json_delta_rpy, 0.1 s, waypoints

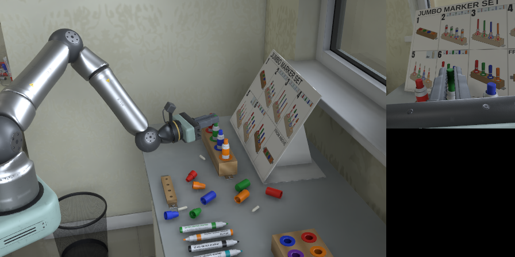R 669 -65 121, 97 -23 8, -23 -97 0, 10. Base. Camera -209 -1051 763, 56 69 -46, 77 -64 -2

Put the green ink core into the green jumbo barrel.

{"arm": {"position": {"x": 0.3, "y": 0.4, "z": -9.4}, "rotation": {"roll": 0.3, "pitch": 0.6, "yaw": 0.0}, "grip": 0.00}, "base": {"forward": -0.1, "left": 0.1, "turn_left": 0.0}}
